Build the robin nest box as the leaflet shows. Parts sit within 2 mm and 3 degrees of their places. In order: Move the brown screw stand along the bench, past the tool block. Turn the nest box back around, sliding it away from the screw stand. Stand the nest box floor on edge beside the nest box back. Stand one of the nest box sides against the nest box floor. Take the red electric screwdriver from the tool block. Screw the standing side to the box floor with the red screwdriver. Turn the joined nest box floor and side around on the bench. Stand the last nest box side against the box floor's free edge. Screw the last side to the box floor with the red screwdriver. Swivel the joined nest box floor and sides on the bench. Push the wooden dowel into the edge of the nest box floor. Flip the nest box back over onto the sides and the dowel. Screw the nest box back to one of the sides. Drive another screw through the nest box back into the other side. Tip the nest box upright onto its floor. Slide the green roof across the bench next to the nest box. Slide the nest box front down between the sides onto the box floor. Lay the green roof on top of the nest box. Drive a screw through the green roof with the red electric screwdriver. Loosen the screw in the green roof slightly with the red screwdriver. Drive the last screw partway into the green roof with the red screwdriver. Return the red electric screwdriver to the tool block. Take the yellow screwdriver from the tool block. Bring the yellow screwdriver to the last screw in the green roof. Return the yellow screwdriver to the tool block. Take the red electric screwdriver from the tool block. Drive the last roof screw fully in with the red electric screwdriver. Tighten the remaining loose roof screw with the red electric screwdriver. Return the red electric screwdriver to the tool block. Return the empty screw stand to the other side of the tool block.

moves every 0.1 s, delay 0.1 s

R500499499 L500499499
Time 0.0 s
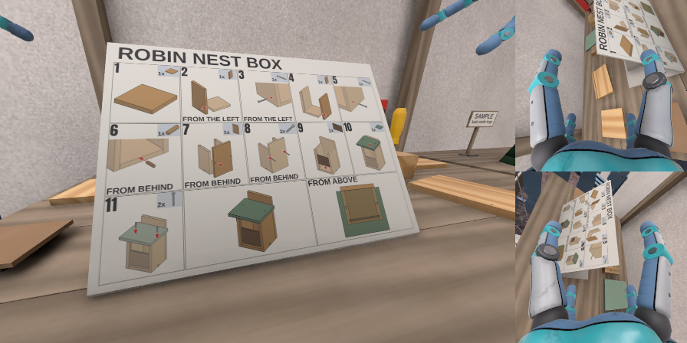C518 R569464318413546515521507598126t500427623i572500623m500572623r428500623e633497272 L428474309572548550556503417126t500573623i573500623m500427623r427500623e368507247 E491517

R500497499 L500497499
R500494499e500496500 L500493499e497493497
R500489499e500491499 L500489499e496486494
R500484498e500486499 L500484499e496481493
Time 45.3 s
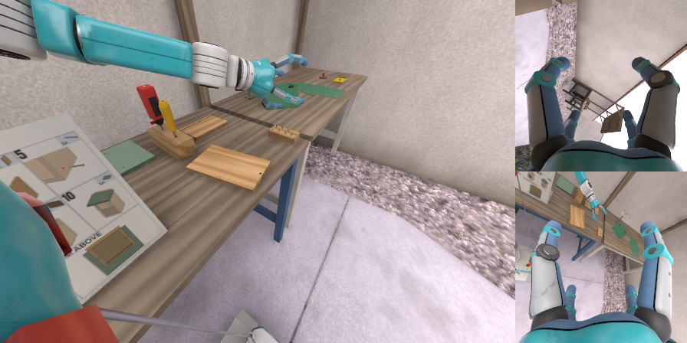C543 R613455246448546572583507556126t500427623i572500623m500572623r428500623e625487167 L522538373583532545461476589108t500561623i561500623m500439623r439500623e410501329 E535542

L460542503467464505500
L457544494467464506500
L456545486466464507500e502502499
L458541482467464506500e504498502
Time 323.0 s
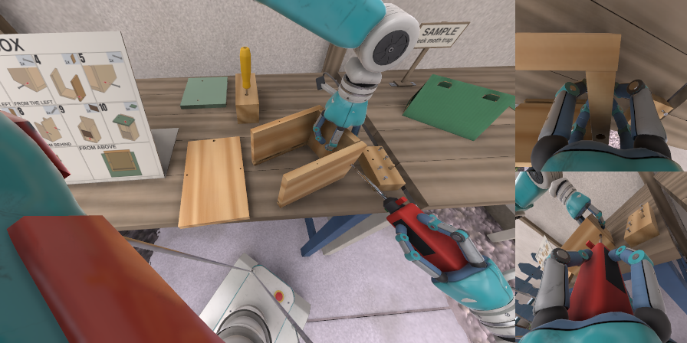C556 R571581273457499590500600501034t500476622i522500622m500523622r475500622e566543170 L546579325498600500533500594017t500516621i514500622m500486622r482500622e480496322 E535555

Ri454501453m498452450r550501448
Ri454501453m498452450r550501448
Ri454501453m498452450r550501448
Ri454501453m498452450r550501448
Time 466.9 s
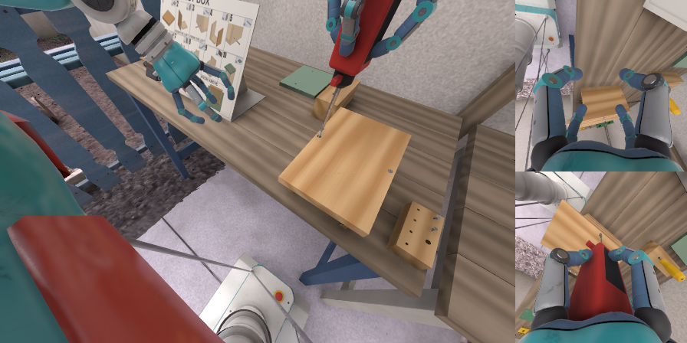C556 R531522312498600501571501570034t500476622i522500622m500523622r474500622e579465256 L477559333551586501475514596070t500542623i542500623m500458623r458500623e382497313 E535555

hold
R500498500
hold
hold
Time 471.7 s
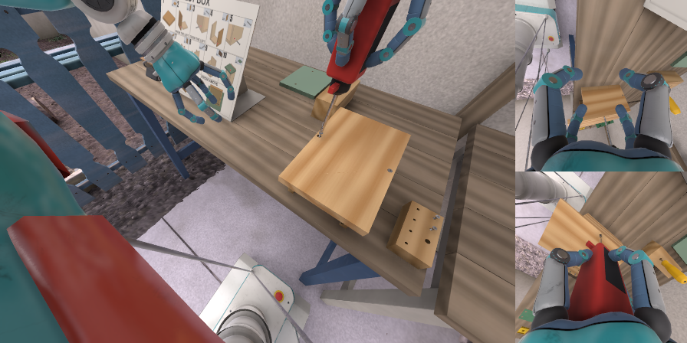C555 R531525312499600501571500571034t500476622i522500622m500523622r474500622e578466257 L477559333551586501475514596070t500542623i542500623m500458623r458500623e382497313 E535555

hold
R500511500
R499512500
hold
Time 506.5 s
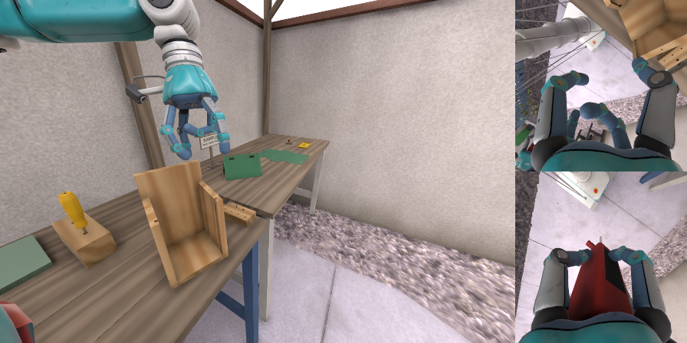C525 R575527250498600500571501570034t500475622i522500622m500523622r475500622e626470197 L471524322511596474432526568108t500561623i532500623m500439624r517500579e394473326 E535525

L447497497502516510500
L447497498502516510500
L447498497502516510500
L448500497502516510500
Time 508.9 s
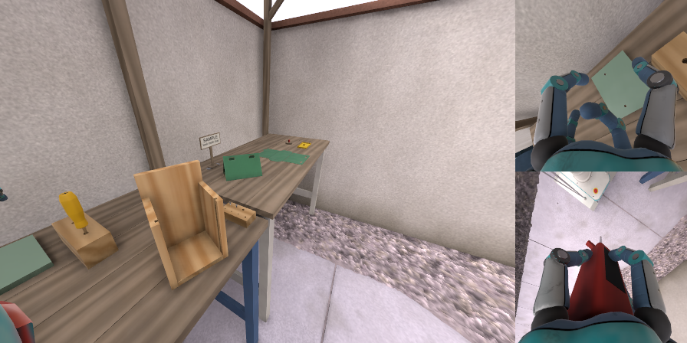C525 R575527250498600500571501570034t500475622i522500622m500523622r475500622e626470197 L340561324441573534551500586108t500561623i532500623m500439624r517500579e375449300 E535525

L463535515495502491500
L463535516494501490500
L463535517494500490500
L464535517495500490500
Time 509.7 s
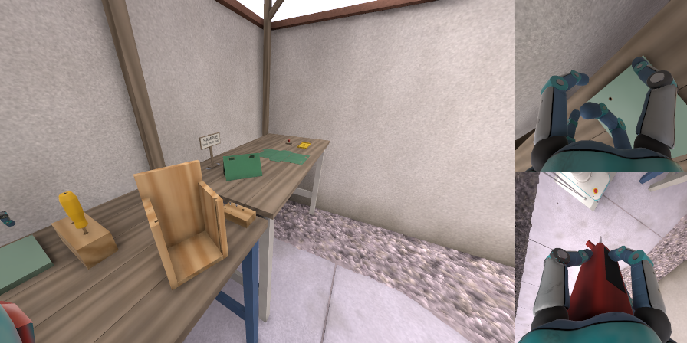C525 R575527250498600500571501570034t500475622i522500622m500523622r475500622e626470197 L314589336463590522552500586108t500561623i532500623m500439624r517500579e369481302 E535525

L494504503
L498501501500500500500
hold
hold
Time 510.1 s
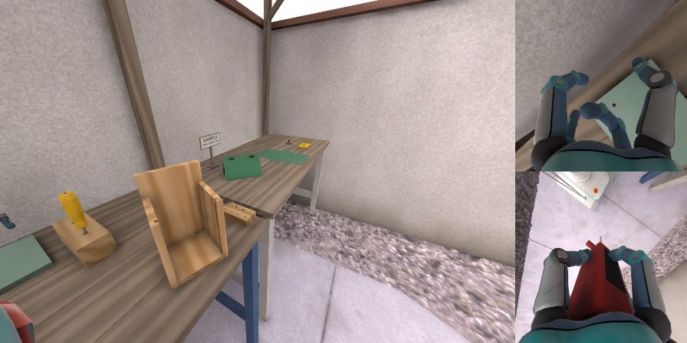C525 R575527250498600500571501570034t500475622i522500622m500523622r475500622e626470197 L312590337463591522552500585108t500561623i532500623m500439624r517500579e369484301 E535525

L499503500
L498508502
L497515503
L497519504
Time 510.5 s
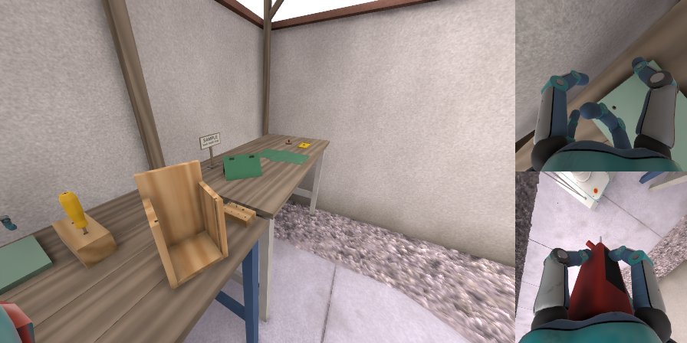C525 R575527250498600500571501570034t500475622i522500622m500523622r475500622e626470197 L311594337463590522552501585108t500561623i532500623m500439624r517500579e370489301 E535525

Rm501452450r550500449 L498519502
L499516501
L500512499
L503509498500499499500
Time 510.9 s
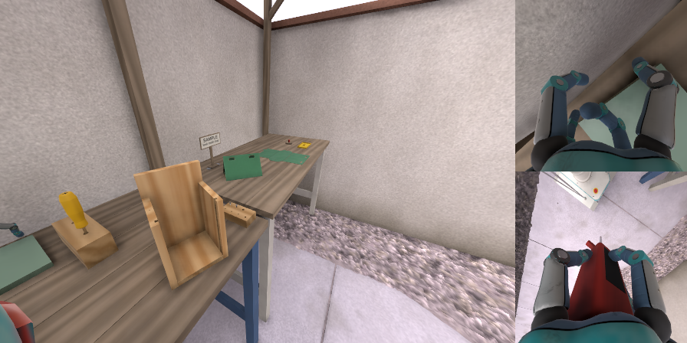C525 R575527250498600500571501570034t500475622i522500622m500523622r475500622e626470197 L311601338463591522552500585108t500561623i532500623m500439624r517500579e371498300 E535525

L506504497
L510501496500500499500
L513499496
L516499496499500498500m500499499
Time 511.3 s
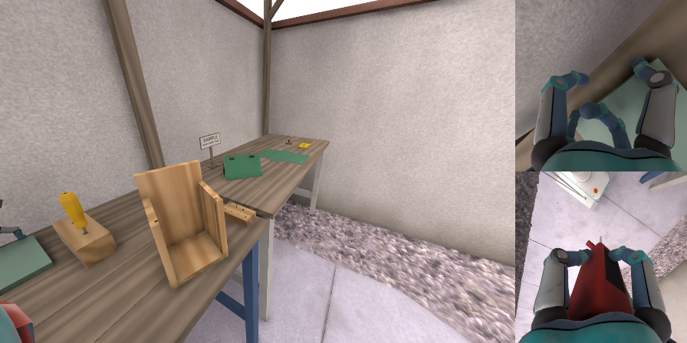C525 R575527250498600500571501570034t500475622i522500622m500523622r475500622e626470197 L315603337464591521552500586108t500561623i532500623m500439624r517500579e371497301 E535525

Rm501452450 L518499496498500497500t500502499
Rm501452450 L518499496498500497500m500499498
Rm501452450 L518499496499500497500t500503499
Rm501452450 L517499495499500497500t500499500
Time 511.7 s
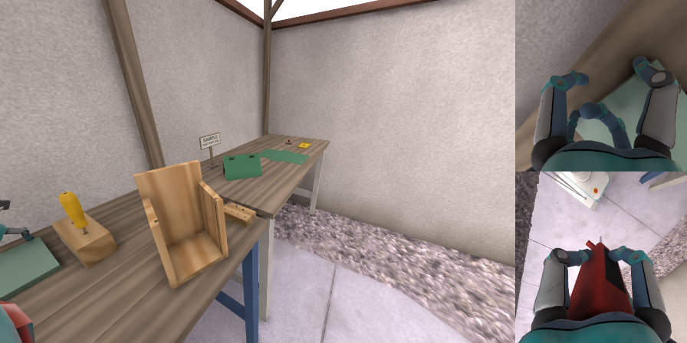C525 R575527250498600500571501570034t500475622i522500622m500523622r475500622e626470197 L322603335468593519552500586111t500562623i532500623m500438622r517500579e372493303 E535525

Rm501452450 L517499496499500498500t500501500m500500501
Rm501452450 L517499496498500498500t500501501m500501502
Rm501452450 L517499496498500497500t500503501m500502503
Rm501452450 L516499496t500504501m500504503
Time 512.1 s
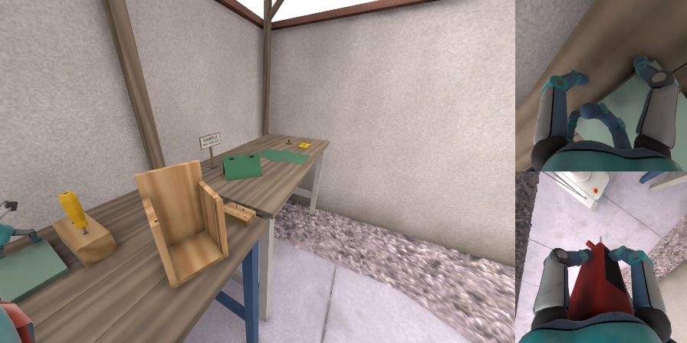C525 R575527250498600500571501570034t500475622i522500622m500523622r475500622e626470197 L330603333471594517552500586113t500564623i532500623m500438623r517500579e373488306 E535525

Rm501452450 L513499497499500498500t500501500m500505502
Rm501452450 L509500498t500497500
Rm501452450 L503499499t500494499m500503499
Rm501452450 Lm500501497
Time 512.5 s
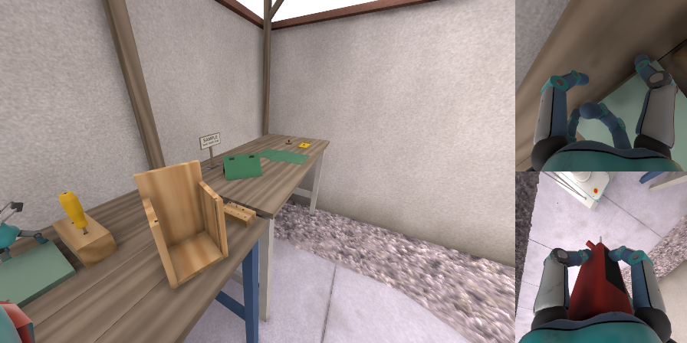C525 R575527250498600500571501570034t500475622i522500622m500523622r475500622e626470197 L334603332473595516552500586108t500563623i532500623m500442625r517500579e374486307 E535525

Rm501452450 Lt500497499m500496495
Rm501452450 L500499499t500499500m500494496
Rm501452450 Lt500501500m500496499
Rm501452450 Lm500499502
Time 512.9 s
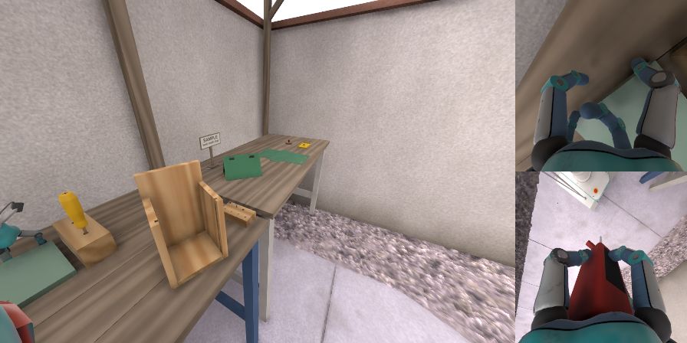C525 R575527250498600500571501570034t500475622i522500622m500523622r475500622e626470197 L334603332473595516552500586108t500560623i532500623m500438621r517500579e374486307 E535525

Rm501452450 L502499499
Rm501452450 L504499498
Rm501452450 L508499497
Rm501452450 L512499496500499499500t500504500m500502501
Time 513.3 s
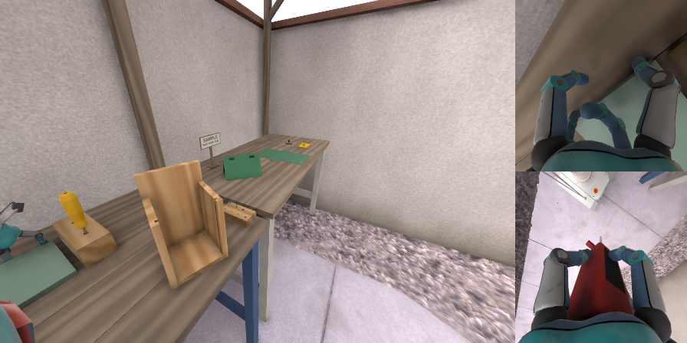C525 R575527250498600500571501570034t500475622i522500622m500523622r475500622e626470197 L336603332473595516552500586109t500561623i532500623m500438623r517500579e374485308 E535525

Rm501452450 L516499494t500508500
Rm501452450 L519499491t500502500m500503501
Rm501452450 L521499489t500497500m500503501
Rm501452450 L521499488500500499500
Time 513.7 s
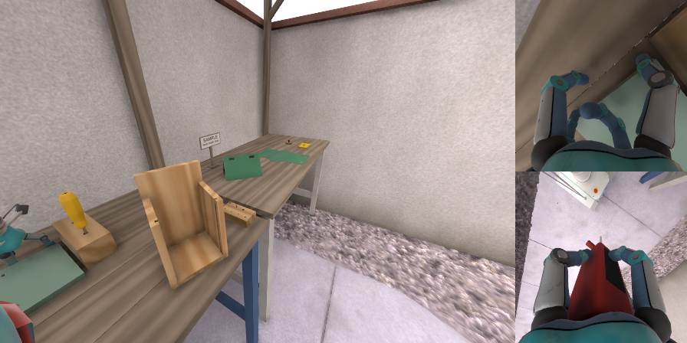C525 R575527250498600500571501570034t500475622i522500622m500523622r475500622e626470197 L343603329473595516551500586112t500566623i532500623m500440624r517500579e375483309 E535525

Rm501452450 L521500487m500501500
Rm501452450 L522500487t500501500m500498499
Rm501452450 L522499487499500499500t500505500m500496498
Rm501452450 L522499487t500508500m500495498
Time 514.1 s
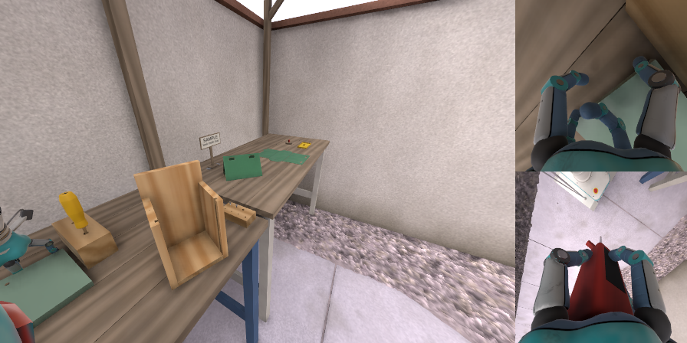C525 R575527250498600500571501570034t500475622i522500622m500523622r475500622e626470197 L353603323475596515551500586111t500564623i532500623m500440623r517500579e376480311 E535525

Rm501452450 L522499488t500507500m500495498
Rm501452450 L522499487t500505500
Rm501452450 L521499487500500499500t500501500m500499500
Rm501452450 L522499487t500495500m500502501
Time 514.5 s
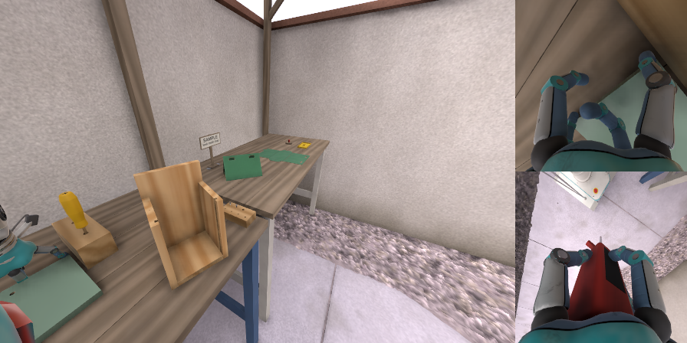C525 R575527250498600500571501570034t500475622i522500622m500523622r475500622e626470197 L363603317475596515551500586122t500571623i532500623m500435622r517500579e377479311 E535525

Rm501452450 L522499487t500490499m500506503
Rm501452450 L522500488499500499500t500487498m500509504
Rm501452450 L521500488t500490498m500510504
Rm501452450 L520499488t500496499
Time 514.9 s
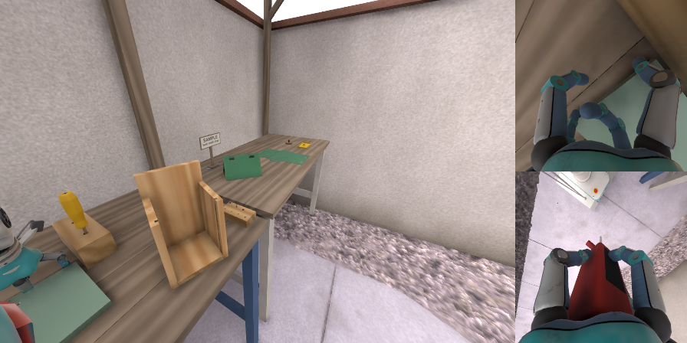C525 R575527250498600500571501570034t500475622i522500622m500523622r475500622e626470197 L371603313476596514551500586105t500559622i532500623m500441625r517500579e377479312 E535525

Rm501452450 L517499491t500505502m500503500
Rm501452450 L512499494t500504503m500497497
Rm501452450 Lt500502504m500491494
Rm501452450 L501500498t500504502m500490494
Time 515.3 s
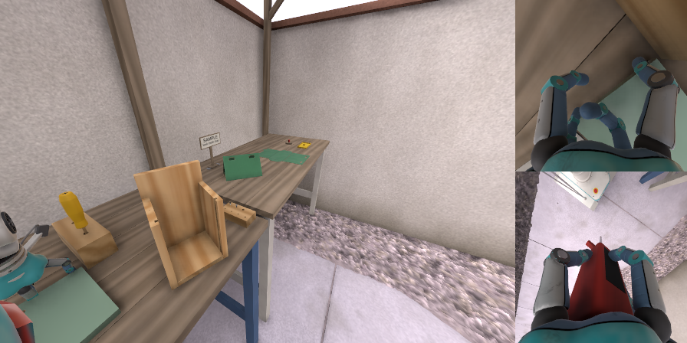C525 R575527250498600500571501570034t500475622i522500622m500523622r475500622e626470197 L377603309476596514551500586105t500561624i532500623m500443624r517500579e378480312 E535525

Rm501452450 Lt500505500m500488495
Rm501452450 Lt500504498m500494499
Rm501452450 Lt500500497m500500502
Rm501452450 L500498500t500496498m500504503
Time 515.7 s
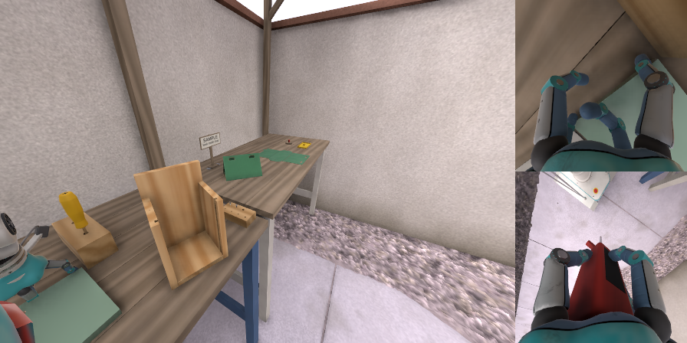C525 R575527250498600500571501570034t500475622i522500622m500523622r475500622e626470197 L377603309476596514551500586119t500566624i532500623m500433620r517500579e378481312 E535525

Rm501452450 L502498498t500496500m500505503
Rm501452450 L505498496
Rm501452450 L511499493m500503501
Rm501452450 L516499492t500501500m500504501
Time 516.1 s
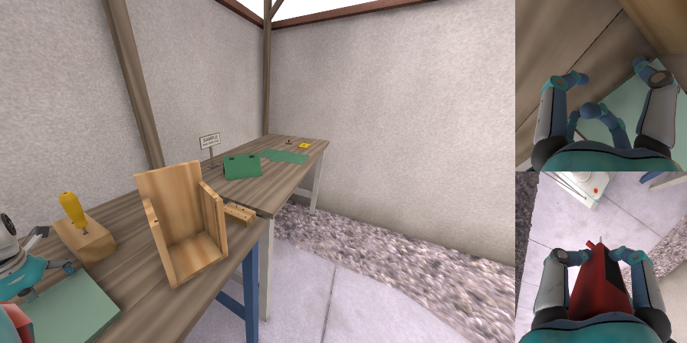C525 R575527250498600500571501570034t500475622i522500622m500523622r475500622e626470197 L380603307476596514551500586111t500562623i532500623m500438623r517500579e378481313 E535525

Rm501452450 L518499494500502501500t500505499m500505501
Rm501452450 L518499497501504501500t500508499m500505501
Rm501452450 L519499499501507501500t500510499
Ri453500450m501452450 L519499502501509501500t500508498m500501500
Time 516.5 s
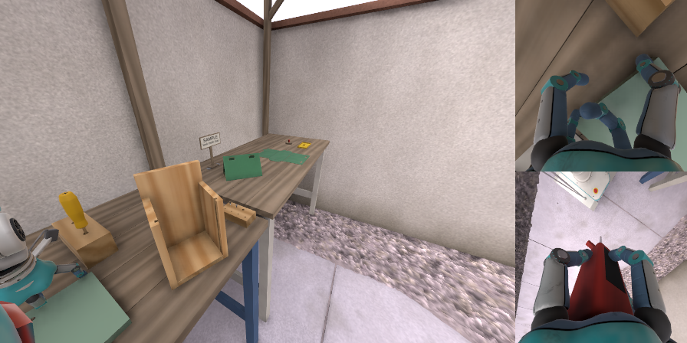C525 R575527250498600500571501570034t500475622i522500622m500523622r475500622e626470197 L387603306476596517556500583114t500569622i532500623m500442624r517500579e380484314 E535525

Rm501452450 L520499502501509501500t500503500m500497500
Rm501452450 L520499501501509501500t500496501m500494499
Rm501452450 L520499501500509501500t500489502m500492498
Rm501452450 L519499500500509501500t500484501
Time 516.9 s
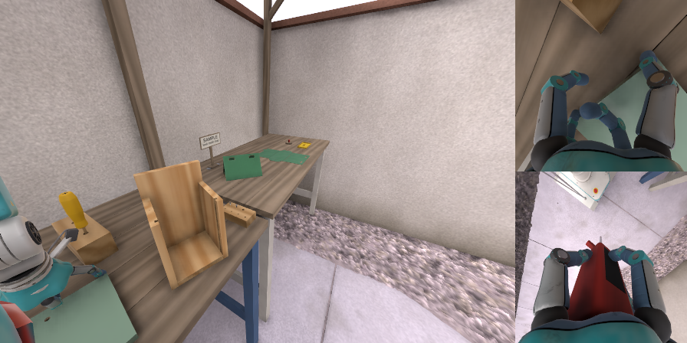C525 R575527250498600500571501570034t500475622i522500622m500523622r475500622e626470197 L396603307477595521567500575117t500568623i532500623m500438623r517500579e383487317 E535525

Rm501452450 L519499499501509500500t500484499m500499499
Rm501452450 L520500498501510500500m500503501
Rm501452450 L520499498501510501500t500501499
Rm501452450 L519499497501509501500t500514500
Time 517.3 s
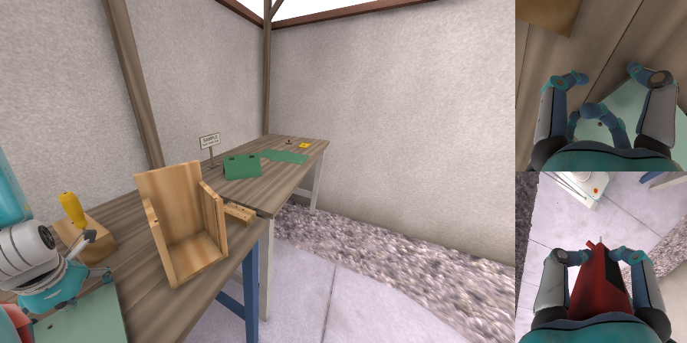C525 R575527250498600500571501570034t500475622i522500622m500523622r475500622e626470197 L404603306479595524575500566103t500553622i532500623m500437623r517500579e385490318 E535525

Rm501452450 L519499497501509501500t500513500
Rm501452450 L520499496500509501500t500512499m500501500
Rm501452450 L519499496501509500500t500511499m500502500
Rm501452450 L519499495501509500500t500502500
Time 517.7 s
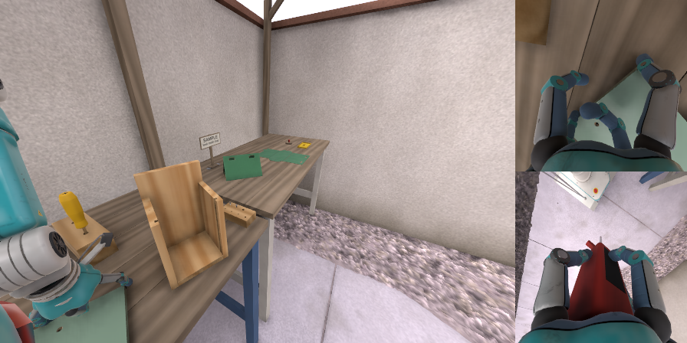C525 R575527250498600500571501570034t500475622i522500622m500523622r475500622e626470197 L412603305482594528584500555117t500568622i532500623m500438623r517500579e389494320 E535525

Rm501452450 L519499493501509500500t500493501m500503499
Rm501452450 L519499493501509501500t500489501
Rm501452450 L518499493501509501500m500502500
Rm501452450 L518499492501509500500m500500501
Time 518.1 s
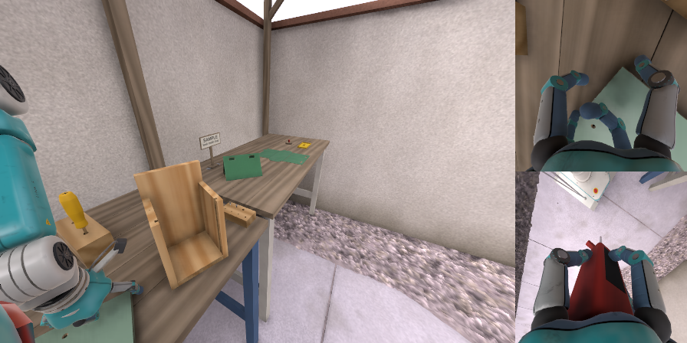C525 R575527250498600500571501570034t500475622i522500622m500523622r475500622e626470197 L421603302485594532591500541109t500562623i532500623m500440622r517500579e394500322 E535525

Rm501452450 L518499491501509500500m500499501
Rm501452450 L518499491501509500500m500499502e515513504
Rm501452450 L517499490501509500500
Rm501452450 L516499491501508500500m500502502
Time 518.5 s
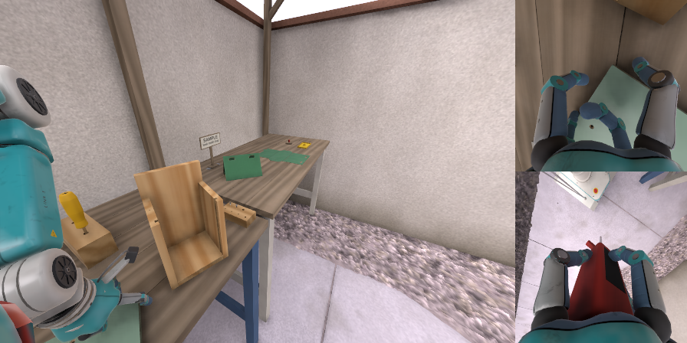C525 R575527250498600500571501570034t500475622i522500622m500523622r475500622e626470197 L429603299490593535596500528112t500561623i532500623m500436624r517500579e400506323 E535525

Rm501452450 L512500492501506500500m500505501
Rm501452450 L507499494500504500500m500507500
Rm501452450 L503499496500502500500m500507499
Rm501452450 Lm500504498
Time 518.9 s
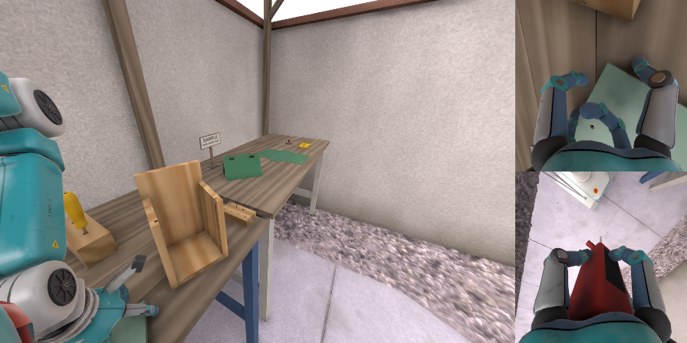C525 R575527250498600500571501570034t500475622i522500622m500523622r475500622e626470197 L433603296492593536598500522108t500561623i532500623m500440624r517500579e402508323 E535525

Rm501452450 Lm500502497
Rm501452450 L499499500500500500500m500497497
Rm501452450 Lm500492498
Rm501452450 L497499503m500493500
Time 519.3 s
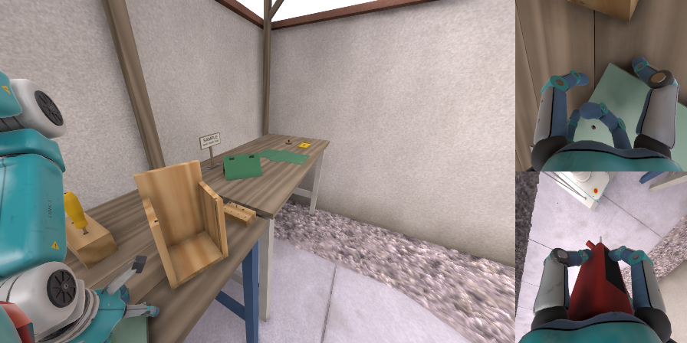C525 R575527250498600500571501570034t500475622i522500622m500523622r475500622e626470197 L433603296492593536598500521107t500561623i532500623m500441621r517500579e403509323 E535525

Rm501452450 L495499508m500497502
Rm501452450 L492499513m500501502
Rm501452450 L490499515
Rm501452450 L489499515
